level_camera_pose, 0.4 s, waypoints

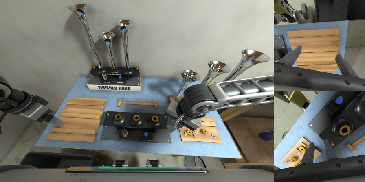R 168 415 140, 0 100 0, -80 0 59, 29. L -366 380 146, 0 100 0, -94 0 34, 98. Base. Head 0 52. Camera 518, 0 78 62, 100 0 0
R542604285500600500420500559029 L409595286500600500406500534098 B500500500 E500500

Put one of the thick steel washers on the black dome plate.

R567611285500600500458500591029
